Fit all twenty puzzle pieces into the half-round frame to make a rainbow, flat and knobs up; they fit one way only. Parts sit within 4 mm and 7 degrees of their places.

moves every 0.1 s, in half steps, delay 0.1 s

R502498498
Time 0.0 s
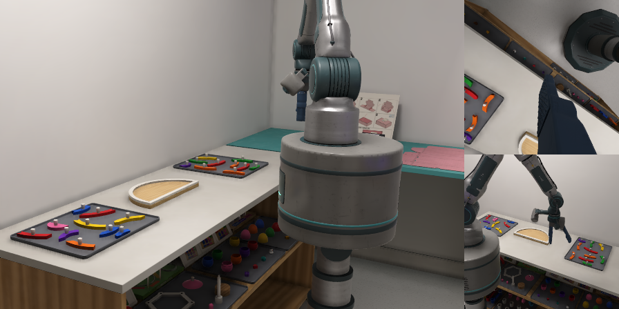C514 R566583725500600500489500401090e570447661

E510506
E534522
E568543
E600564
E620577
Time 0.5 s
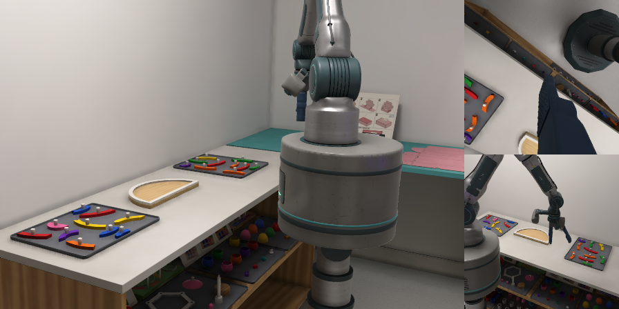C514 R566583725500600500489500401090e570447662

E623579
E608569
E577549
hold
hold
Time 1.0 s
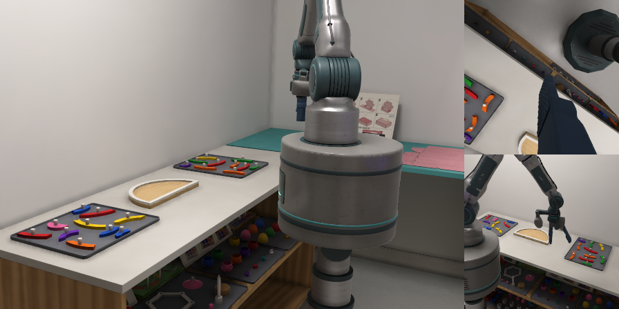C514 R566583725500600500489500401090e570447662

hold
hold
hold
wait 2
B500496500
B500485500
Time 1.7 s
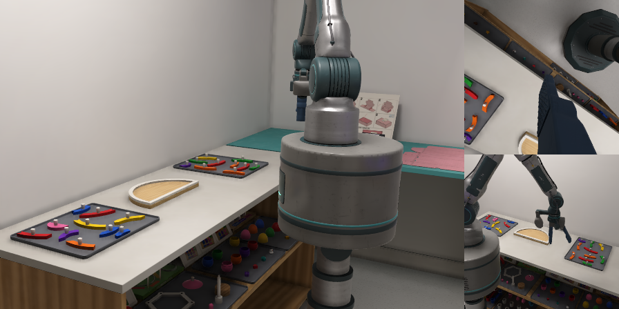C514 R566583725500600500489500401090e570447662

B501469500
B502456500
B502448500
B502446500
B502451500
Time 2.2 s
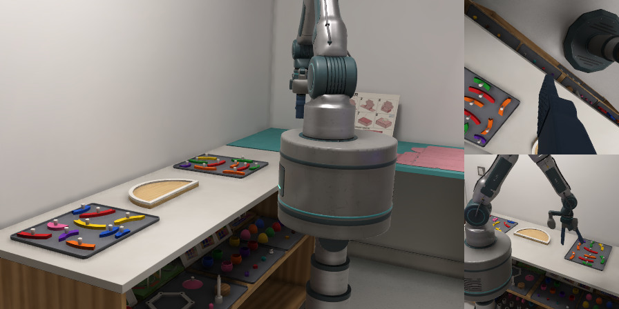C514 R568583748500600500489500401090e572448685

B501461500
B500476500
hold
hold
hold
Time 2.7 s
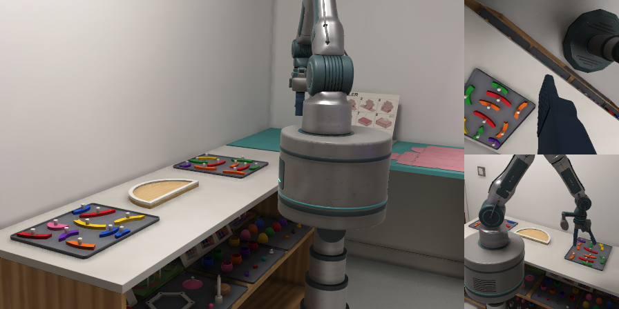C514 R569582757500600501489501401090e573447695

hold
hold
hold
hold
R490504503500502500460
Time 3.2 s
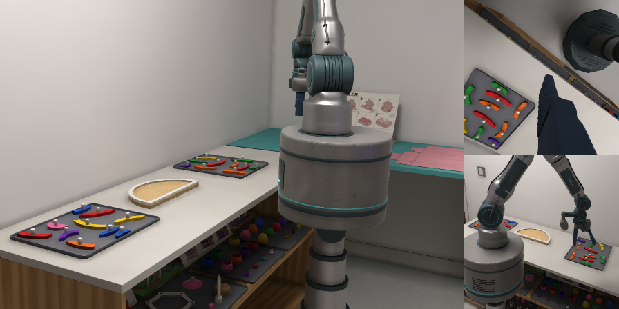C514 R569583758500600500489500401090e573447695

R475512513500504500460
R456522523500508500460
R439530532500512500460
R421538543500516500460
R409546552500518502472
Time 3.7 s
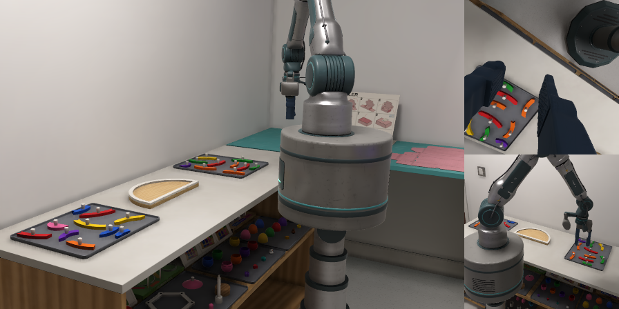C514 R556590766501600500481500402028e566454704

R404550552500518502500
R403550551502520501500
R402548553502520501500
R402548556503520501500
R403550555503518501500
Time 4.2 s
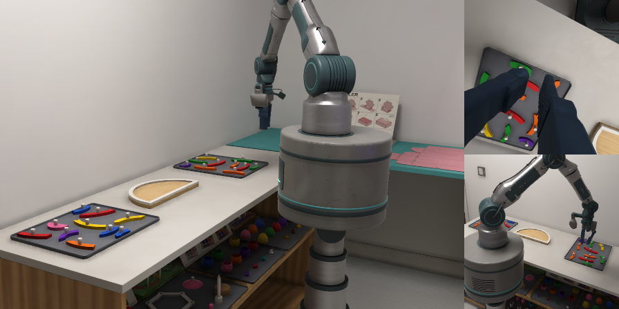C514 R527605782501600499462500408018e551471718

R401550554503518501500
R403550553501520502500
R404550554501520502500
R404550554503518501500
R406548553504518502500
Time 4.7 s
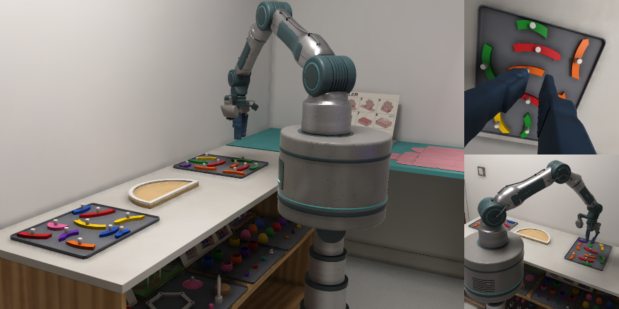C514 R501619796501600499447500415018e536495728

R414546548502518503500
R423546543501516502500
R441544534501512502500
R458540524504508502500
R480530513
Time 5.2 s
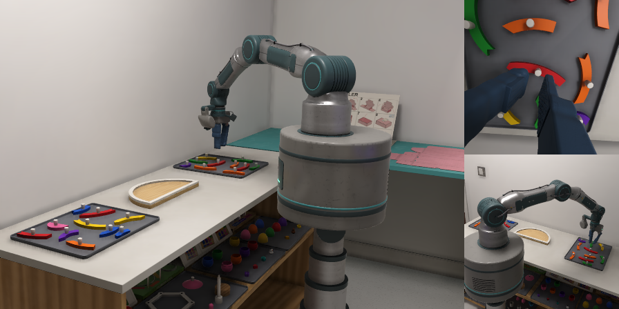C514 R484631806501600500437500422018e527522732

R495520504501502502500
R502508499
R503502497
hold
hold
hold
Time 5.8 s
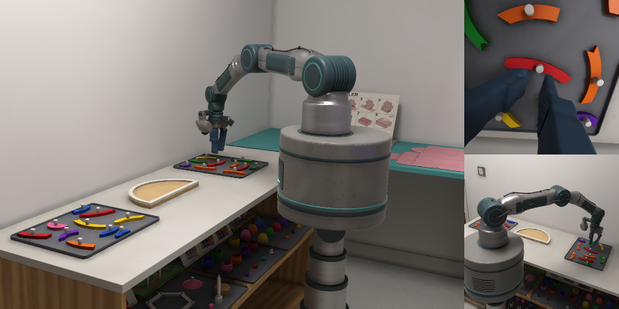C514 R484633806500600500437500422018e526527732

hold
R503494497
R505492496
hold
R503494495
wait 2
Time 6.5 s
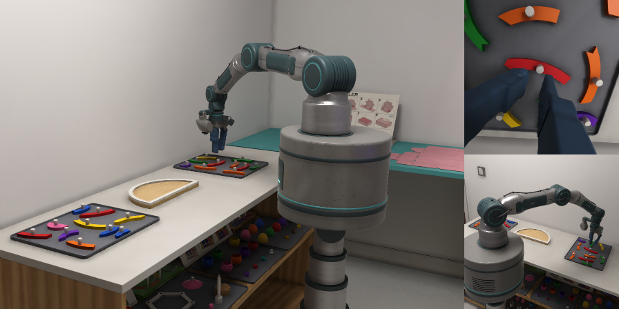C514 R484633806500600500437500422018e526525732

R502510496
R502522496
R501532494500502500500
R499532496
R500530497
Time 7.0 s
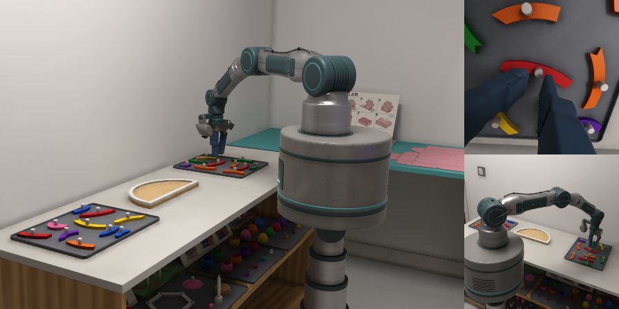C514 R484639806500600500436500423018e526531732

R502524496
R503516497
R502510496
R503504497
hold
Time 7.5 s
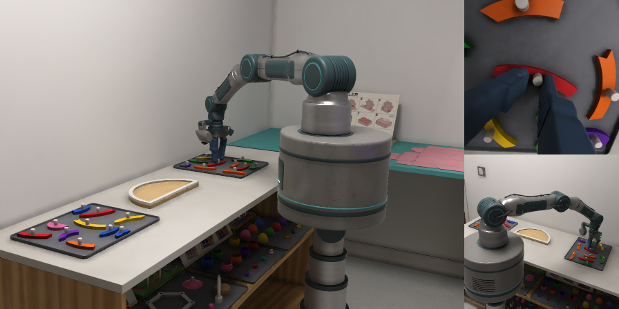C514 R484644806500600500436500423018e526536732

hold
R502496496500500500491
hold
hold
hold
R502496496
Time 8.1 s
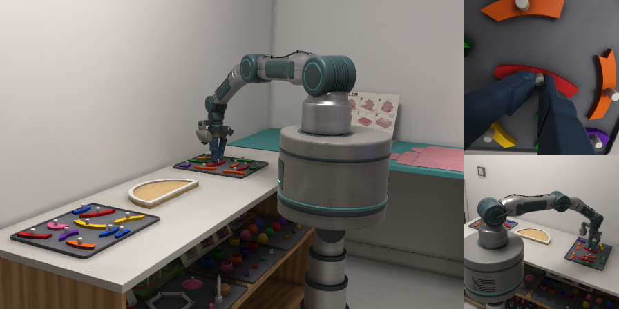C514 R484644806500600500436500423010e526536732

R502488496
R502474496
R503458497
R503452497
R503460497
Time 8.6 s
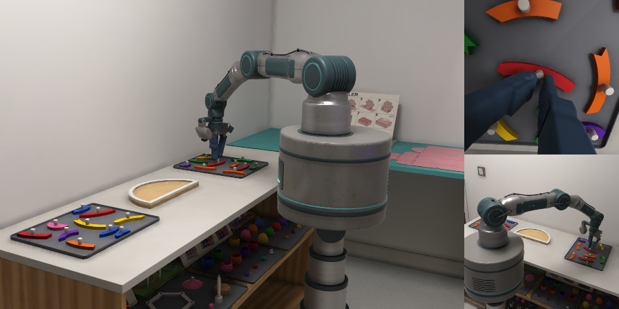C514 R484638806500600500436500423008e526529732

hold
hold
hold
R503494497500500500509
hold
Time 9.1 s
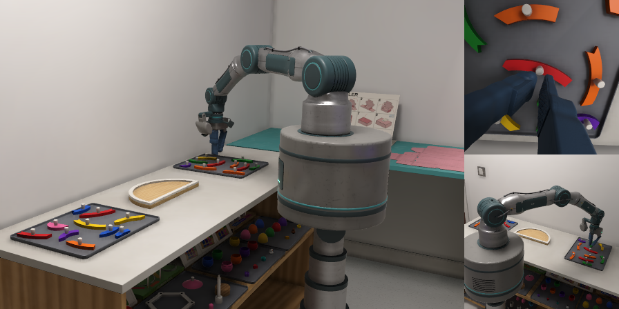C514 R484635806500600500436500423008e526527732

hold
hold
R500504497
R499514496501500502500
R499524496
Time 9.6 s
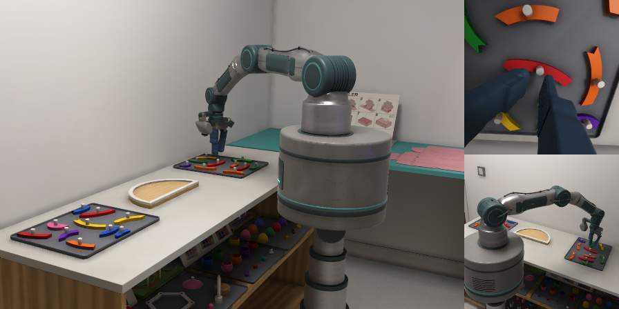C514 R484636806500600500436500423017e526528732

R500528497
R500528497
R502524496
R502516499
R503512497
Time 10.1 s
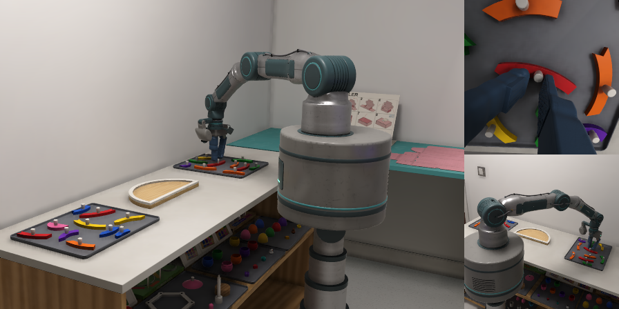C514 R484644806500600500436500423017e526535732

R503506497
hold
R502500496
R502500496500500500492
hold
hold
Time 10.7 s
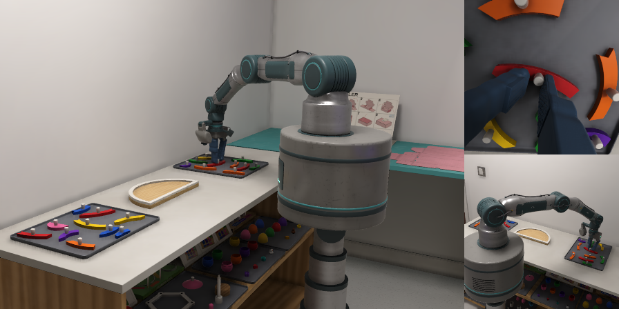C514 R484645806500600500436500423017e526537732

hold
R502500496500500500497
hold
R502494496
R502482496
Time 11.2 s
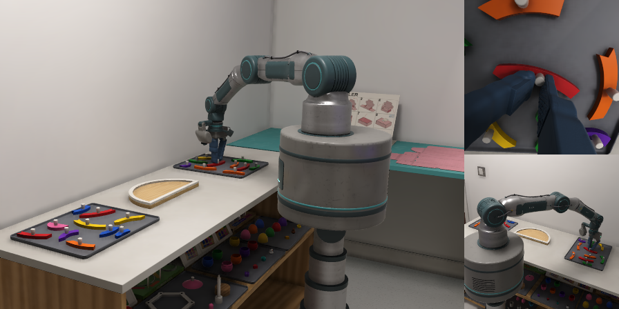C514 R484645806500600500436500423010e526537732

R503466497
R503452497
R503452497
R502464496
R502478496
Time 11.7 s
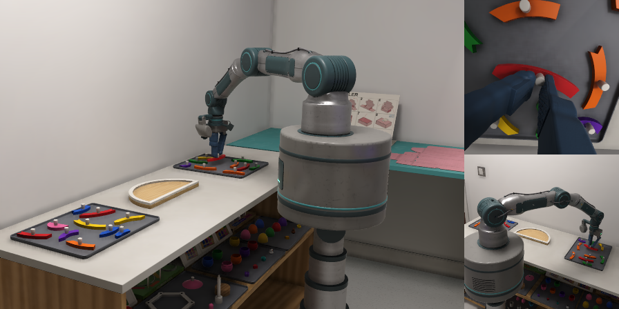C514 R484636806500600500436500423010e526527732

hold
hold
hold
R501482492500496500500
R496468480500488500500
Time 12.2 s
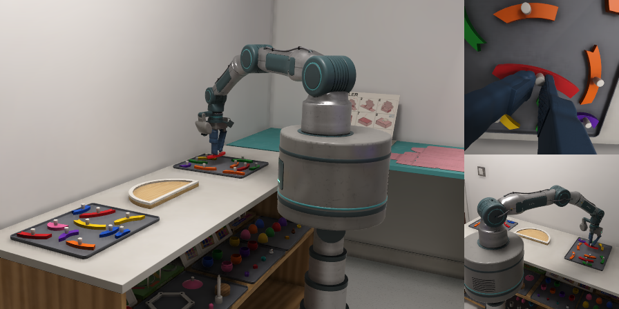C514 R484635805500600500436500423010e526526732

R485460456500466500500
R474464427500444500500
R465472401500424500500
R459482384500412500500
R456492375500406500500
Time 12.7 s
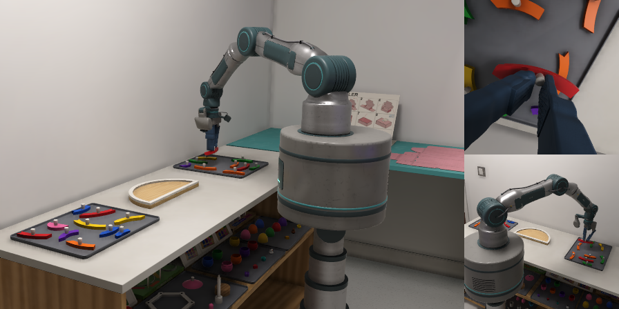C514 R477627788500600500478500403010e520505723

R456496373498404500500
R457498372498402500500
R454496373498402500500
R453496372498402499500
R455496375497402501500
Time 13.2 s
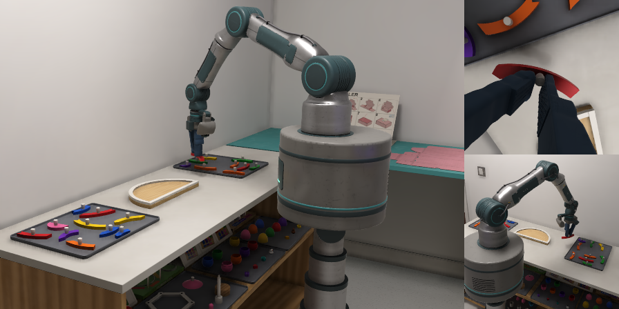C514 R465627755500600501562500421010e510492707

R458498378499404501500
R459500384498410501500
R466510401498424501500
R475520424498442501500
R487534458498466500500
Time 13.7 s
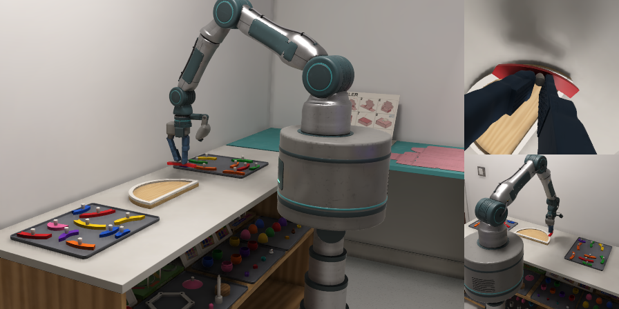C514 R454629725500600500600500493010e501488694

R497540484
R500534498
R502524498
R502510498
R502502498
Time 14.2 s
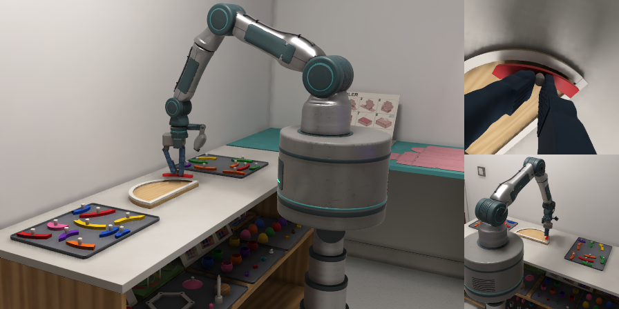C514 R453637723500600500600500498010e498494694

hold
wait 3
R500498500
hold
hold
hold
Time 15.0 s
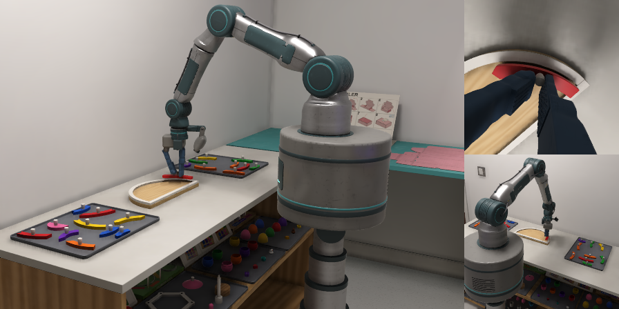C514 R453638723500600500600500498010e498495694

R502500496
R502502496
R502504494
R502504496
R502506496
R502508498
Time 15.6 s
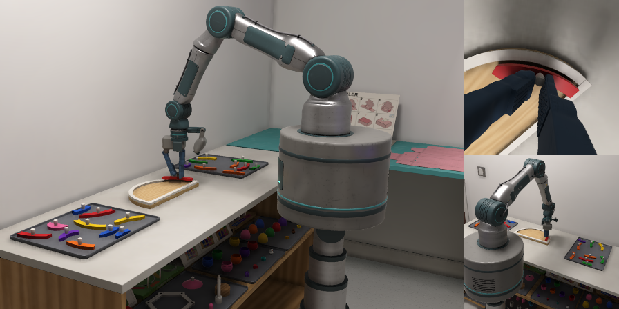C514 R453640722500600500600500498010e497496694

R504508500
R506508502502502500500
R506504500
R504504498500502500500
R502502498
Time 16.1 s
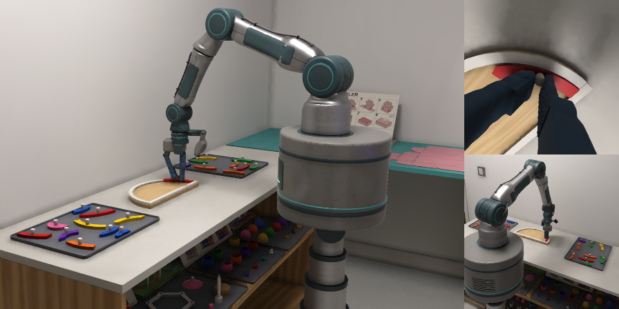C514 R453642723500600500600500497010e497498695

R502504500
hold
R502502498
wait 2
R502502498500500502508
hold
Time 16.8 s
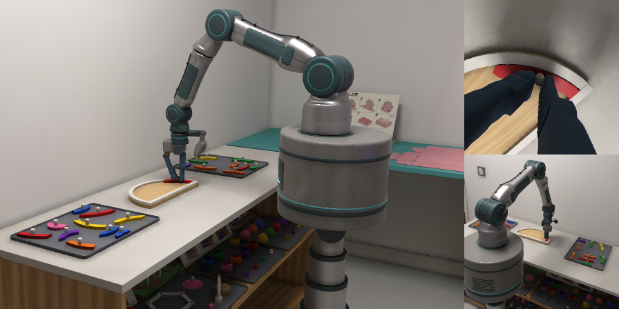C514 R453642723500600500600500497010e496498695

hold
hold
R502498498
R504490498
R504474498
R502450496
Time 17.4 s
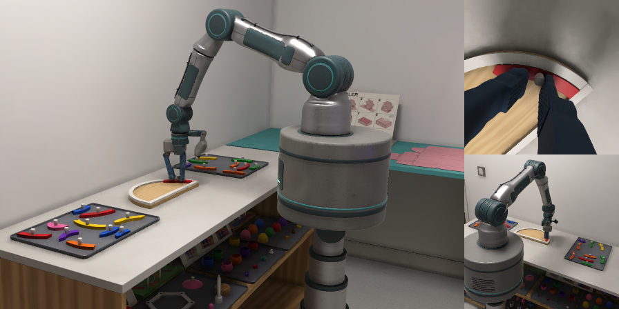C514 R453640723500600500600500497018e497496695

R489440480
R468444451500502500500
R448460424500504498500
R434478406500504498500
R427492401
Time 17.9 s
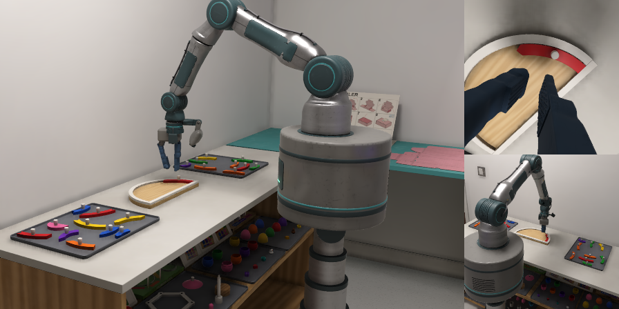C514 R446629712500600500600500495018e495489684

R429498398500504500500
R428496396
R429496394498504502500
R428498397
R428498397500504502500
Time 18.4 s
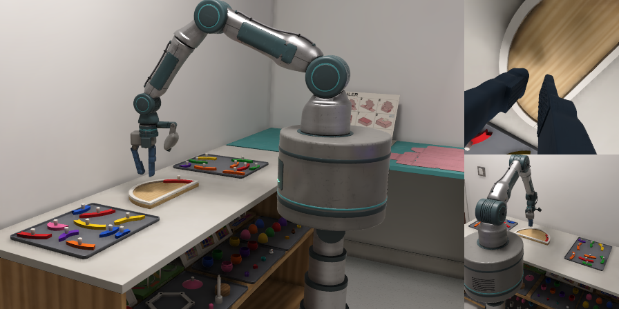C514 R424629682500600500600500492018e486494666

R427498396500504500500
R426496396
R428498399498502502500
R429500399498504502500
R433500403
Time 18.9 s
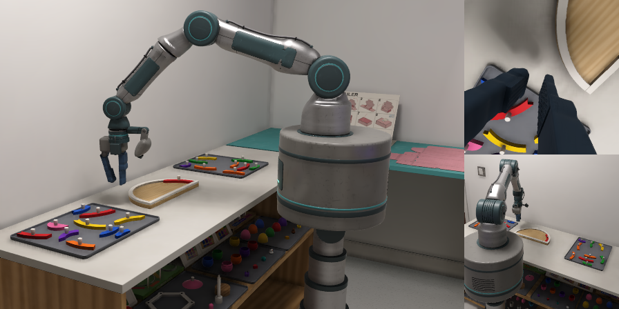C514 R406629658500600500599500489018e479506650

R437502409500504502500
R446506424
R458512439
R475516463
R490520485
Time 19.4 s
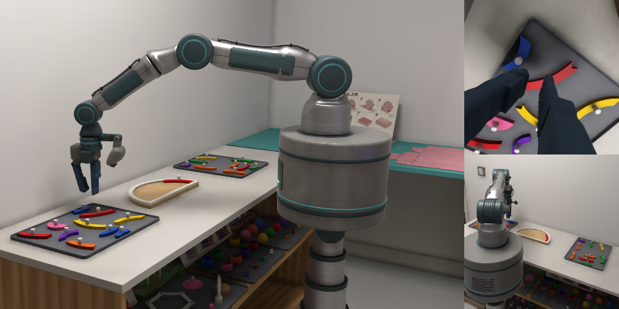C514 R391632636500600501599500487018e475522639

R500516498498502500500
R502506502
hold
hold
hold
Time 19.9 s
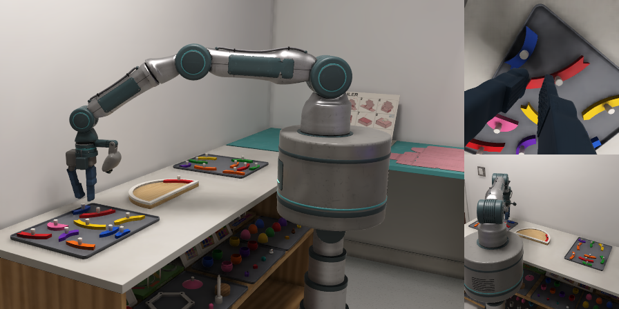C514 R391635636501600500599499486018e475525639

hold
hold
R505496503
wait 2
R504498501
hold
B500501500
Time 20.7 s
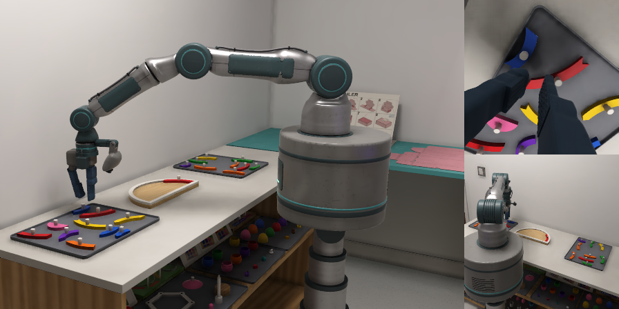C514 R391635636500600500599500486018e475525640

B502507500
B507518500
B512532500
B516543500
B519552500
